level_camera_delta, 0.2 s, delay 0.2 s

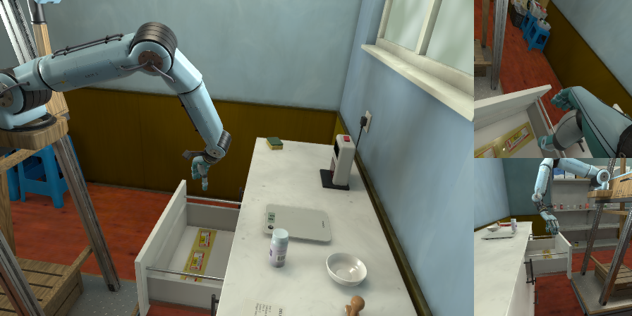R -104 647 1087, -1 100 1, -48 -1 88, 70, tips 15 4 125, 21 89 126, 4 89 125, -12 90 122, -27 92 108. Camera 925, 3 44 90, 100 -6 0

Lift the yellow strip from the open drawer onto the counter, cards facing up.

R512556478500438500501t500500500i500499500m500500500r500500500l500500500
